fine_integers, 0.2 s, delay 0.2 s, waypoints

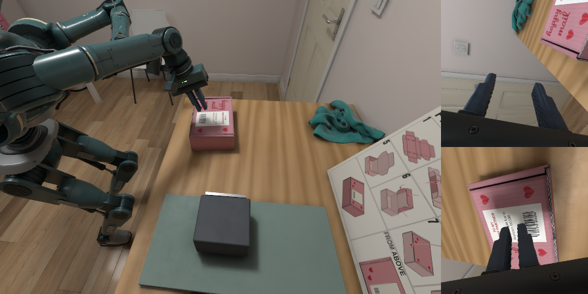R 607 -173 137, 33 -7 -94, -93 17 -33, 10. L 565 30 185, 95 -17 -26, -26 4 -96, 50. Base. Camera 576 -717 539, 11 66 -74, 98 -18 -2
60738,-17344,13737,-18568,22343,-3913,1035,56455,2953,18502,-12985,15505,-11894,5012,0,0,0

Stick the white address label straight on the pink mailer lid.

58108,-25648,18325,-18550,22422,-3829,4538,56476,2931,18464,-12982,15432,-11836,5013,1,-8,3
